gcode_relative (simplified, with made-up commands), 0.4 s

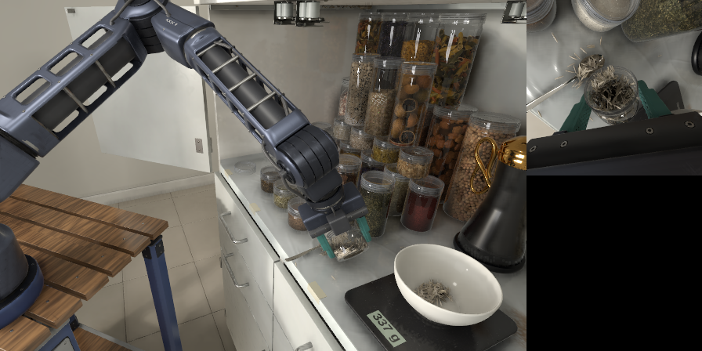R 790 231 44, 35 28 -89, 79 42 44, 67. Camera 818 -293 453, -33 83 -46, 93 37 0

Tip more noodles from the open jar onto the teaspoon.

G91 G1 X-4.0 Y-4.1 Z2.6 A13.2 B3.7 C-6.3 S60.7
